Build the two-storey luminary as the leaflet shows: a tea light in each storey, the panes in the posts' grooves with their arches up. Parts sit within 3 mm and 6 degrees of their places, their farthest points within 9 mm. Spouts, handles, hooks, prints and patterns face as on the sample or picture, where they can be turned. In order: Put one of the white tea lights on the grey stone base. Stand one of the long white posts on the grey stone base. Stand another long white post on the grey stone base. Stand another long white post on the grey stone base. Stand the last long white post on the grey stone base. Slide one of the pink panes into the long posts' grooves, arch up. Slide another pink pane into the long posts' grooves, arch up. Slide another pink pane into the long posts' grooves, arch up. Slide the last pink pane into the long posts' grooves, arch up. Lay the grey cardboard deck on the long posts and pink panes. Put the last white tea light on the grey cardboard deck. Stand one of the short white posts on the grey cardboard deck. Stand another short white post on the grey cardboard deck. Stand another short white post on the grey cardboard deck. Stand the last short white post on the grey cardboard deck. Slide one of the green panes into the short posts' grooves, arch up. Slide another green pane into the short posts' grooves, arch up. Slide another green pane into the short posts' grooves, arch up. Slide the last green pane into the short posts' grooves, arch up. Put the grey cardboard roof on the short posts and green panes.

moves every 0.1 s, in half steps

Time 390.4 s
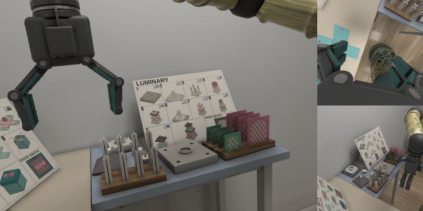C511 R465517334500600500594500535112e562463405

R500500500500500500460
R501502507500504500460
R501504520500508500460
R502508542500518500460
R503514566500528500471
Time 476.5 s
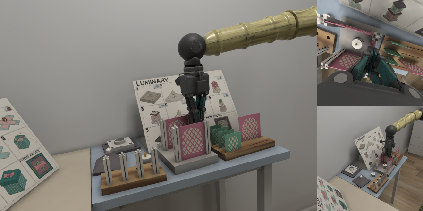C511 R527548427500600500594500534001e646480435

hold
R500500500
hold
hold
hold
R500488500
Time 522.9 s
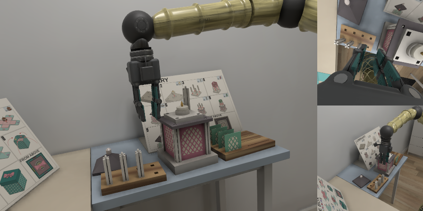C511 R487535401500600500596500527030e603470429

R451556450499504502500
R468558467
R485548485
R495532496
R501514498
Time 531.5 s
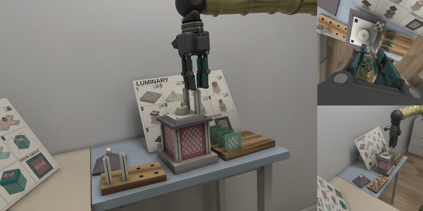C511 R527517417500600500593500536030e646468430

R500500500500500500479
hold
R500500500
hold
hold
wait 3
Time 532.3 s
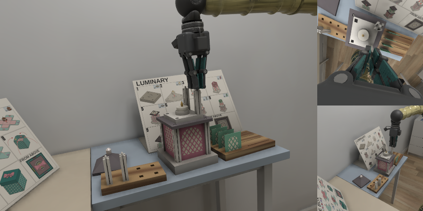C511 R527517417500600500593500536009e646468430

R500508500
R500514500e500514506
R500518500
R500520500
R498522499
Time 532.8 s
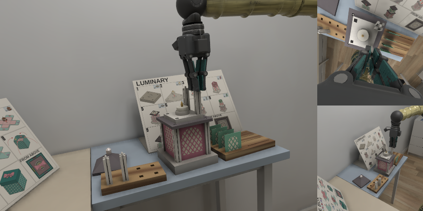C511 R527519417499600500593501536009e646470431

R498522499
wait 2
R500510500
R500494500
R498468499
R493444495500500500521
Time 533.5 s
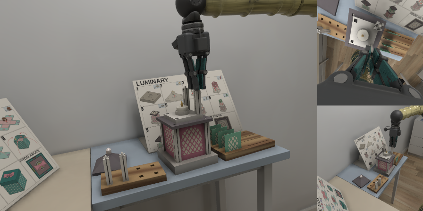C511 R527516417500600500593500536009e645468430

R480456490
R464488483500502500500
R444522477500504500500
R429542469500504500500
R418550462500504500500
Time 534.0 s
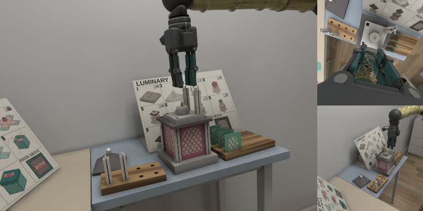C511 R515515412500600500594500534030e633465430

R417552460500504500500
R417554460499504502500
R418554462501506503500
R416554461
R414552461500504500500
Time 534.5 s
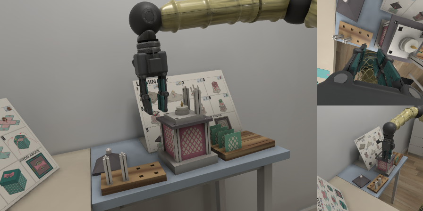C511 R492530401500600500596500530030e608468429

R416554461500506500500
R418554462
R426552463501504503500
R437548470
R462540482
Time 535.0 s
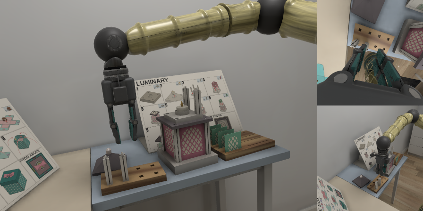C511 R471544391500600500597500526030e585474424

R485530494
R498516499
hold
hold
hold
hold
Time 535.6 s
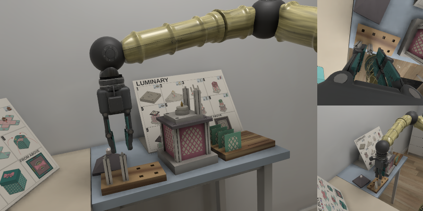C511 R469549391500600500597500526030e583476424

hold
hold
R500510500500502500500
R500524500
R498540499
R498548499
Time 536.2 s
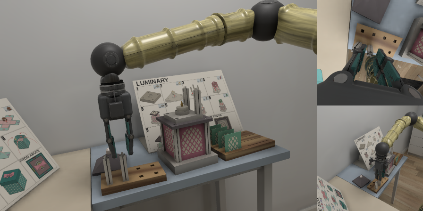C511 R469554391500600500597500525030e582478425

R501542498
R500528500
R500514500
hold
hold
